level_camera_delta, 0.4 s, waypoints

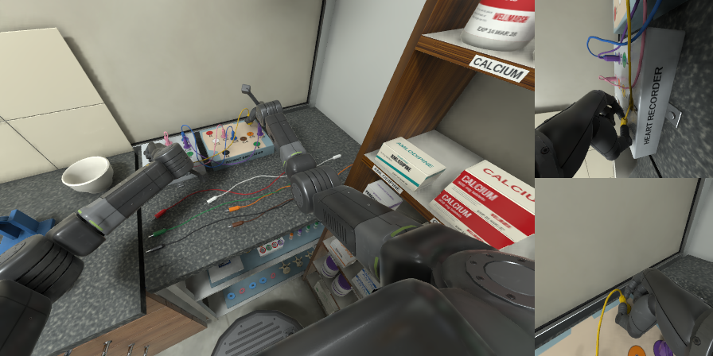R -74 465 742, -61 71 34, 43 -7 90, 2, tips 18 34 107, 18 58 107, 6 45 63, -10 43 56, -22 41 51. L -372 484 468, -75 66 -2, 9 7 -99, 1, tips 17 -34 106, 19 -58 108, 7 -44 64, -10 -41 57, -22 -41 52. Base. Camera 532, 0 75 66, 100 0 0

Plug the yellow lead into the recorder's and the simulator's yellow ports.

R500506501500500500498t503518490i504486491m500500500r499500500l500500500 L500503500499500500499t501492496i501510495m500499498r499498499l500500500 B500500500
